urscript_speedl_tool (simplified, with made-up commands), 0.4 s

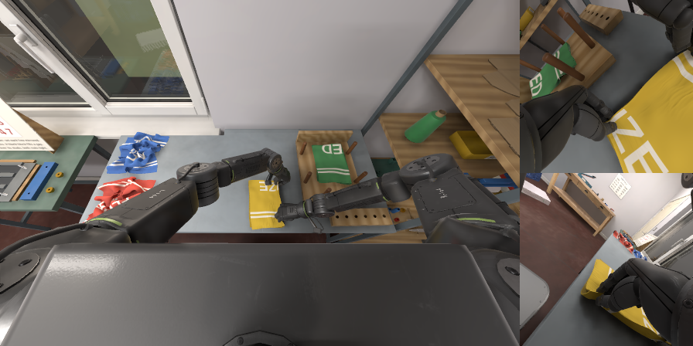R 84 736 169, -25 97 0, -97 -25 0, 0, tips 12 29 105, 20 41 105, 5 40 106, -8 36 47, -19 35 43. L 85 739 336, -25 97 0, -97 -25 0, 0, tips 14 -30 104, 20 -42 105, 5 -44 105, -8 -36 47, -18 -35 43. Base. Head 0 62. Camera 761, 0 88 47, 100 0 0

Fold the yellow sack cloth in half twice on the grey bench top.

right: speedl(in_tool([0.000, -0.011, -0.007, 0.00, 0.00, 0.00]), a=5)
right: rq_move(158)
right: set_thumb([-0.006, -0.098, 0.021])
right: set_index([0.012, 0.088, 0.015])
right: set_middle([0.004, 0.089, 0.016])
right: set_ring([0.000, -0.005, 0.013])
right: set_little([0.001, -0.004, 0.010])
left: speedl(in_tool([-0.001, -0.011, -0.009, 0.00, 0.00, 0.00]), a=5)
left: rq_move(193)
left: set_thumb([-0.003, 0.066, 0.017])
left: set_index([0.009, -0.065, 0.013])
left: set_middle([0.003, -0.058, 0.013])
left: set_ring([0.000, 0.003, 0.014])
left: set_little([0.001, 0.005, 0.010])
set_base([0.000, 0.000, 0.000])
set_head([0.00, 0.00])
